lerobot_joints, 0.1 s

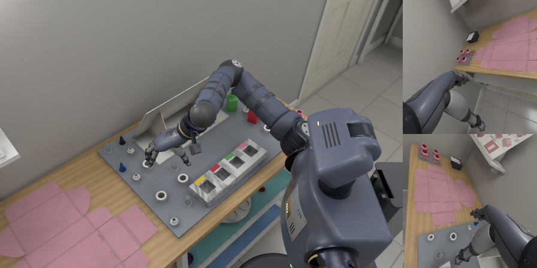R joints 109 50 -80 121 78 -92 71, 487 -164 1155, 0 0 -100, 100 0 0, 96, tips 15 -12 123, 21 106 124, 4 106 125, -13 107 122, -28 104 102. L joints 67 62 -36 114 67 -98 38, 523 319 1127, -1 0 -100, -100 0 1, 96, tips 15 12 123, 21 -106 124, 4 -106 125, -13 -107 122, -28 -104 102. Torso joints 694. Base. Camera 384 469 1985, 0 -67 -74, -100 -1 1
{"right_j1.pos": 109.0, "right_j2.pos": 49.6, "right_j3.pos": -80.4, "right_j4.pos": 121.3, "right_j5.pos": 77.9, "right_j6.pos": -92.3, "right_j7.pos": 70.6, "right_grip.pos": 100, "right_thumb_x.pos": 15.0, "right_thumb_y.pos": -12.1, "right_thumb_z.pos": 123.1, "right_index_x.pos": 21.1, "right_index_y.pos": 105.7, "right_index_z.pos": 124.2, "right_middle_x.pos": 4.0, "right_middle_y.pos": 106.4, "right_middle_z.pos": 125.3, "right_ring_x.pos": -12.5, "right_ring_y.pos": 106.8, "right_ring_z.pos": 121.6, "right_little_x.pos": -28.2, "right_little_y.pos": 104.4, "right_little_z.pos": 102.2, "left_j1.pos": 67.3, "left_j2.pos": 61.6, "left_j3.pos": -35.9, "left_j4.pos": 113.6, "left_j5.pos": 66.8, "left_j6.pos": -97.6, "left_j7.pos": 37.8, "left_grip.pos": 100, "left_thumb_x.pos": 15.1, "left_thumb_y.pos": 12.0, "left_thumb_z.pos": 123.1, "left_index_x.pos": 21.1, "left_index_y.pos": -105.7, "left_index_z.pos": 124.2, "left_middle_x.pos": 4.0, "left_middle_y.pos": -106.2, "left_middle_z.pos": 125.3, "left_ring_x.pos": -12.5, "left_ring_y.pos": -106.9, "left_ring_z.pos": 121.5, "left_little_x.pos": -28.1, "left_little_y.pos": -104.4, "left_little_z.pos": 102.2, "t1.pos": 693.9, "forward.pos": 0.0, "left.pos": 0.0, "turn_left.pos": 0.0}

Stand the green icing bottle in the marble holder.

{"right_j1.pos": 109.0, "right_j2.pos": 49.7, "right_j3.pos": -80.4, "right_j4.pos": 121.3, "right_j5.pos": 77.8, "right_j6.pos": -92.3, "right_j7.pos": 70.6, "right_grip.pos": 100, "right_thumb_x.pos": 14.9, "right_thumb_y.pos": -12.0, "right_thumb_z.pos": 123.1, "right_index_x.pos": 21.1, "right_index_y.pos": 105.6, "right_index_z.pos": 124.3, "right_middle_x.pos": 3.9, "right_middle_y.pos": 106.3, "right_middle_z.pos": 125.3, "right_ring_x.pos": -12.6, "right_ring_y.pos": 106.7, "right_ring_z.pos": 121.6, "right_little_x.pos": -28.2, "right_little_y.pos": 104.3, "right_little_z.pos": 102.2, "left_j1.pos": 67.2, "left_j2.pos": 61.9, "left_j3.pos": -35.8, "left_j4.pos": 113.7, "left_j5.pos": 66.9, "left_j6.pos": -97.5, "left_j7.pos": 37.8, "left_grip.pos": 100, "left_thumb_x.pos": 15.1, "left_thumb_y.pos": 12.0, "left_thumb_z.pos": 123.1, "left_index_x.pos": 21.1, "left_index_y.pos": -105.7, "left_index_z.pos": 124.2, "left_middle_x.pos": 4.0, "left_middle_y.pos": -106.2, "left_middle_z.pos": 125.3, "left_ring_x.pos": -12.5, "left_ring_y.pos": -106.9, "left_ring_z.pos": 121.5, "left_little_x.pos": -28.1, "left_little_y.pos": -104.4, "left_little_z.pos": 102.2, "t1.pos": 693.9, "forward.pos": 0.7, "left.pos": 0.0, "turn_left.pos": -0.4}
